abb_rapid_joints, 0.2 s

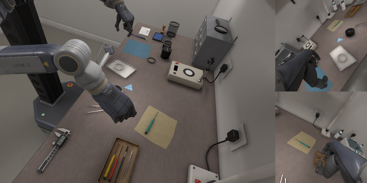R joints 59 78 -74 79 65 -66 31, 609 -341 162, 2 15 -99, 99 -17 0, 13, tips 17 28 106, 18 67 108, 7 44 74, -10 41 66, -22 39 59. L joints 52 62 -68 124 52 -93 36, 430 141 171, 0 0 -100, -94 34 0, 41, tips 15 -9 117, 15 -85 118, 6 -44 74, -10 -40 66, -21 -39 60. Torso joints 540. Camera 685 -605 596, -8 65 -75, 94 30 16
T_ROB_R: MoveAbsJ [59.1,78.3,-74.2,79.4,65.1,-66.3,30.8], vmax, fine, tool0;
T_ROB_R: g_MoveTo 12.7;
T_ROB_R: Set_thumb [17.4,27.5,106.3];
T_ROB_R: Set_index [17.6,66.6,108.0];
T_ROB_R: Set_middle [6.6,44.0,73.9];
T_ROB_R: Set_ring [-9.9,40.6,65.9];
T_ROB_R: Set_little [-21.6,39.1,59.1];
T_ROB_L: MoveAbsJ [51.7,62.3,-68.2,124.2,51.6,-92.8,35.6], vmax, fine, tool0;
T_ROB_L: g_MoveTo 40.6;
T_ROB_L: Set_thumb [15.1,-8.7,116.8];
T_ROB_L: Set_index [14.9,-84.9,117.7];
T_ROB_L: Set_middle [6.0,-43.7,74.1];
T_ROB_L: Set_ring [-10.1,-40.0,66.1];
T_ROB_L: Set_little [-21.5,-39.2,59.7];
Set_torso [539.8];

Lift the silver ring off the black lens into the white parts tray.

Stop;
